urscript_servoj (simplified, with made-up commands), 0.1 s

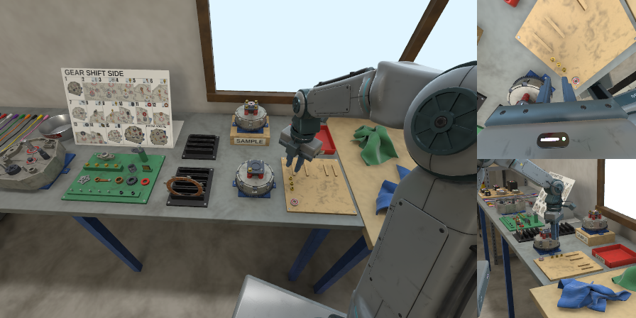R joints -4 19 22 107 -8 56 54, 486 174 111, -1 0 -100, -42 -91 0, 21. Torso joints 425. Base. Head 21 46. Camera -1 178 617, 65 24 -72, 35 -94 0
servoj([-0.0677, 0.3339, 0.3853, 1.8706, -0.1440, 0.9691, 0.9455])
rq_move(206)
set_torso([0.425])
set_base([0.000, 0.000, 0.0000])
set_head([0.3585, 0.8088])

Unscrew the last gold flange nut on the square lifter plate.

servoj([-0.2034, 0.3020, 0.3124, 1.8489, -0.1005, 1.0081, 1.4482])
set_base([0.000, 0.000, 0.0003])
set_head([0.3562, 0.8089])
